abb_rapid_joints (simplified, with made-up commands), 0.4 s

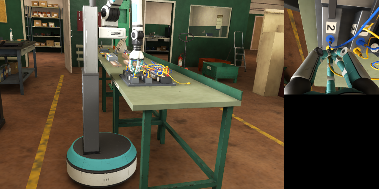R joints 63 38 136 -3 5 -11, 207 -293 962, 0 0 -100, 65 -76 0, 5, tips 0 -10 145, 11 -2 145, 2 7 148, -12 9 150, -14 -11 147. Torso joints 893. Base. Camera -199 -1938 1259, 26 93 -26, 97 -26 4
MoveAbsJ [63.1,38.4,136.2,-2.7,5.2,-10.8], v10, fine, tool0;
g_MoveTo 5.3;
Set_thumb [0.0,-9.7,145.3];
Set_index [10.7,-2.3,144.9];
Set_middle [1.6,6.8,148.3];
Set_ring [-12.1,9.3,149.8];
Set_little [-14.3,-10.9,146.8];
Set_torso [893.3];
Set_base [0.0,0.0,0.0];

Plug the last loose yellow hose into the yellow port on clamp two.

MoveAbsJ [65.9,39.2,135.8,28.2,6.2,-44.3], v400, fine, tool0;
g_MoveTo 0.0;
Set_thumb [0.0,-10.4,148.1];
Set_index [8.8,-2.2,144.2];
Set_middle [-2.9,-2.6,142.9];
Set_ring [-6.6,-8.6,140.0];
Set_little [-8.7,-2.5,143.7];
Set_base [0.1,0.0,0.0];
